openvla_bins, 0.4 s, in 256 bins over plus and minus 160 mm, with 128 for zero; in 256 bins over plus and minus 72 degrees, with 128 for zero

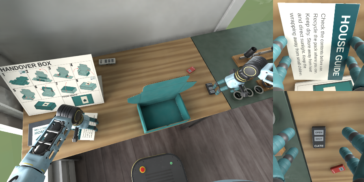R 473 -12 803, -2 39 92, -99 15 -9, 71, tips 18 -44 131, 19 44 131, -19 44 131, -19 -44 131. L -261 179 765, -2 42 91, -100 -3 -1, 94, tips 19 55 131, 19 -55 131, -19 -55 132, -19 55 132. Base. Camera 1607, 2 -42 -91

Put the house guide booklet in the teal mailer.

128 128 128 128 128 128 164 128 128 128 128 128 128 128 128 128 128 128 128 199 128 98 127 139 153 180 128 128 128 128 128 128 128 128 128 128 128 128 128 128 128
